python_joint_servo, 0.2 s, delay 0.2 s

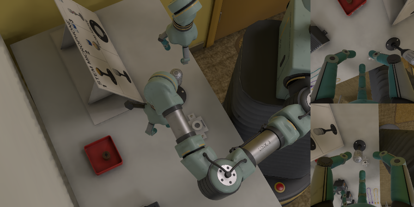R joints 119 8 -96 93 -95 105 56, 428 40 259, 0 0 -100, -100 10 0, 60, tips 0 -38 147, 33 19 147, -33 19 147. L joints 109 52 -91 106 -119 125 -46, 459 284 220, 0 0 -100, 54 -84 0, 37, tips 0 27 147, 23 -13 146, -23 -13 147. Torso joints 300. Base. Camera 403 880 1687, 5 -41 -91, -99 -14 1
right.servo_j([2.076, 0.131, -1.676, 1.625, -1.658, 1.832, 0.975])
right.gripper.move(0.060)
right.move_thumb(0.000, -0.038, 0.147)
right.move_index(0.033, 0.019, 0.147)
right.move_middle(-0.033, 0.019, 0.147)
left.servo_j([1.902, 0.915, -1.592, 1.854, -2.074, 2.175, -0.802])
left.gripper.move(0.037)
left.move_thumb(0.000, 0.027, 0.147)
left.move_index(0.023, -0.013, 0.146)
left.move_middle(-0.023, -0.013, 0.147)
torso.move(0.300)
base.move(0.000, 0.000, 0.000)

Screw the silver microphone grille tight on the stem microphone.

finish()
